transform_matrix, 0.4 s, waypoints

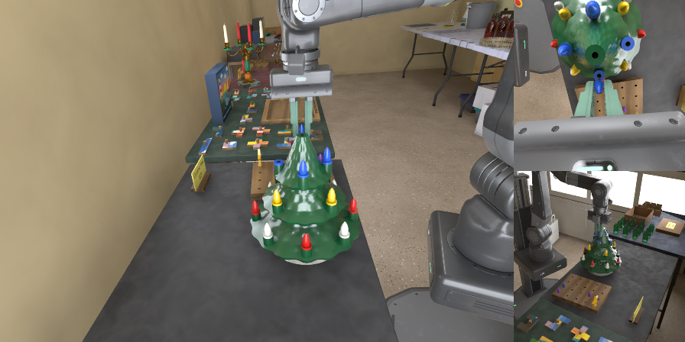R 468 118 247, 0 0 -100, 95 32 0, 13. Base. Camera 300 649 478, 40 -77 -50, -90 -42 -9
matrix: -0.319 0.948 -0.002 0.468 0.948 0.319 0.003 0.118 0.003 -0.001 -1.000 0.247; gripper: 0.013
base: 0.000 0.000 0.000

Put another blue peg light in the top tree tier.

matrix: -0.327 0.945 -0.002 0.468 0.945 0.327 0.003 0.117 0.003 -0.001 -1.000 0.242; gripper: 0.000
